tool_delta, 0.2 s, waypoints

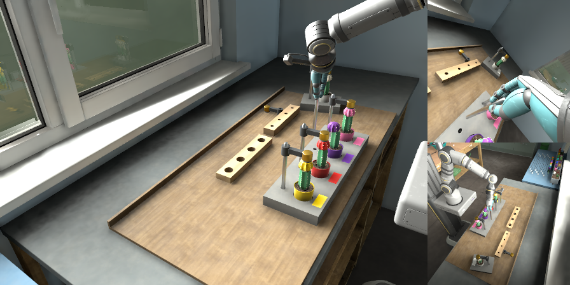R 278 411 927, 0 100 1, 48 0 88, 3, tips 13 30 104, 21 45 105, 5 47 105. Base. Camera 615, -3 52 86, 100 5 0

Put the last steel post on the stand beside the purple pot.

R484473522500500513498t500504499i500498500m500498499 B500500500
